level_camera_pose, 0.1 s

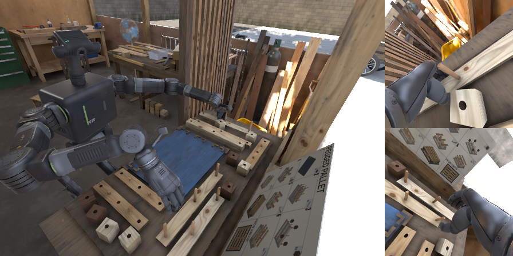R -49 519 351, -1 100 0, 84 1 -54, 56, tips 15 11 124, 21 83 126, 4 83 125, -12 83 122, -27 85 109. L 233 692 1079, -1 100 0, -59 -1 -80, 44, tips 16 -20 124, 21 -78 125, 4 -78 125, -13 -78 122, -27 -76 109. Base. Camera 726, 3 58 82, 100 -5 0
R488630338499600500584501446056t500500500i500500500m500500500r500500500l500500500 L558673520499600500441499420044t500500500i500500500m500500500r500500500l500500500 B500500500

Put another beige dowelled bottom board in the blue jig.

R496641330500600500582500443056 L558671520499600500441499420029t501469491i500520496m501510498r500506499l500502500
